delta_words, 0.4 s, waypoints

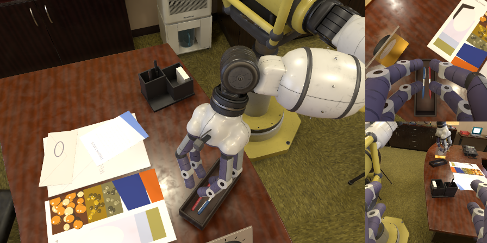R -92 685 1271, 32 41 -86, -92 -9 -38, 202, tips 29 -117 235, 29 116 235, -29 116 235, -29 -116 235. L 16 841 423, -25 91 -33, -80 0 60, 13, tips 29 19 234, 29 -19 234, -29 -19 234, -29 19 235. Camera 1025, -4 80 60, 100 5 0

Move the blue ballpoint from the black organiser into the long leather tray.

R down 1 tipaway 0i500500500 L right 8 up 22 away 10 tipnear 1 close 1t500500500i500500500m500500500r500500500
